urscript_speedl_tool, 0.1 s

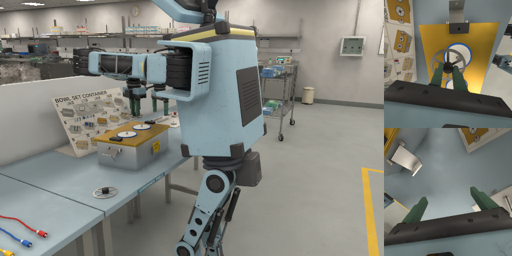R -175 363 1547, 0 100 0, -62 0 78, 104. L -268 314 1318, -1 100 0, 81 0 -59, 23. Base. Camera 510, 0 28 96, 100 -1 0

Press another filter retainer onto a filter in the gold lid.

speedl(in_tool([0.000, 0.000, 0.000, 0.00, 0.00, 0.00]), a=5) # right
rq_move(14) # right
speedl(in_tool([0.074, 0.063, 0.040, 0.00, 0.00, 0.00]), a=5) # left
rq_move(255) # left
set_base([0.000, 0.000, 0.00])
